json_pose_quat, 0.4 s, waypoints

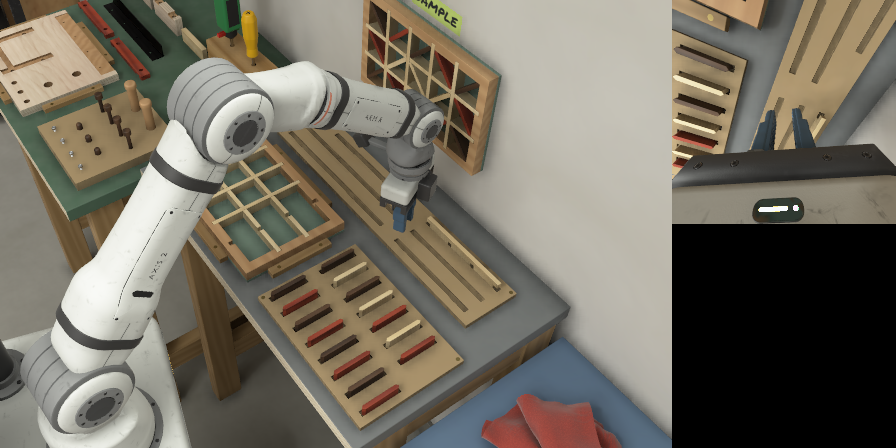R 607 196 56, 0 0 -100, 74 67 0, 20. Camera 196 -602 1049, 23 62 -75, 94 -34 0
{"arm": {"position": [0.607, 0.196, 0.056], "rotation": [0.002, -0.405, -0.914, 0.002], "gripper": 0.020}}

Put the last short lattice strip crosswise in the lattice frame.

{"arm": {"position": [0.681, 0.144, 0.045], "rotation": [0.003, -0.564, -0.826, 0.002]}}
